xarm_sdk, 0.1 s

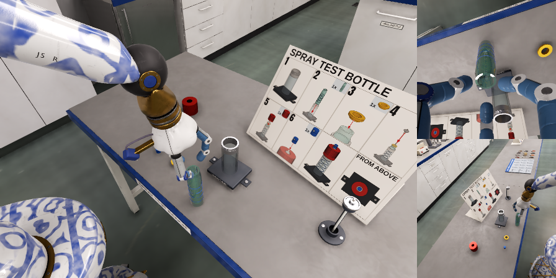R 466 1 163, 21 0 -98, 49 87 10, 37, tips 0 -28 145, 22 13 144, -22 13 144. Base. Camera 346 -340 593, 32 63 -71, 87 -49 -4
arm.set_servo_cartesian([465.8, 0.7, 163.2, 173.9, 10.3, 149.5])
arm.set_gripper_position(219)
arm.move_thumb(0.0, -28.5, 144.6)
arm.move_index(21.9, 12.8, 144.1)
arm.move_middle(-21.7, 12.7, 144.1)
base.move(0.0, 0.0, 0.0)

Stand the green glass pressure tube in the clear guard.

arm.set_servo_cartesian([467.6, 0.3, 138.5, 173.8, 10.6, 149.6])
arm.set_gripper_position(135)
arm.move_thumb(0.0, -25.2, 144.5)
arm.move_index(19.0, 11.2, 143.6)
arm.move_middle(-18.8, 10.9, 143.6)
